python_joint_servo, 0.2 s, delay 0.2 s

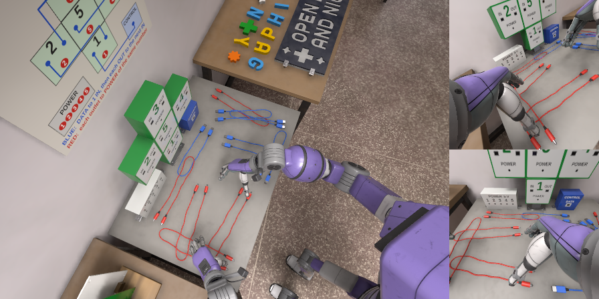R joints 53 30 -25 102 46 -78 46, 532 -112 128, -17 49 -85, 98 -4 -22, 96, tips 15 -12 123, 21 106 124, 4 106 125, -13 107 122. L joints 37 33 -24 122 29 -74 37, 466 117 107, 0 -26 -96, -99 12 -3, 96, tips 15 12 123, 21 -106 124, 4 -106 125, -13 -107 122. Torso joints 441. Base. Camera 424 92 1094, 21 -29 -93, -82 -57 -1
right.servo_j([0.925, 0.520, -0.430, 1.783, 0.807, -1.369, 0.795])
right.gripper.move(0.096)
right.move_thumb(0.015, -0.012, 0.123)
right.move_index(0.021, 0.106, 0.124)
right.move_middle(0.004, 0.106, 0.125)
right.move_ring(-0.013, 0.107, 0.122)
left.servo_j([0.639, 0.580, -0.416, 2.135, 0.512, -1.294, 0.642])
left.gripper.move(0.096)
left.move_thumb(0.015, 0.012, 0.123)
left.move_index(0.021, -0.106, 0.124)
left.move_middle(0.004, -0.106, 0.125)
left.move_ring(-0.013, -0.107, 0.122)
torso.move(0.441)
base.move(0.000, 0.000, 0.000)

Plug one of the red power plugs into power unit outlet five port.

right.servo_j([0.921, 0.406, -0.481, 1.772, 0.577, -1.395, 0.773])
left.servo_j([0.638, 0.580, -0.416, 2.133, 0.512, -1.292, 0.642])
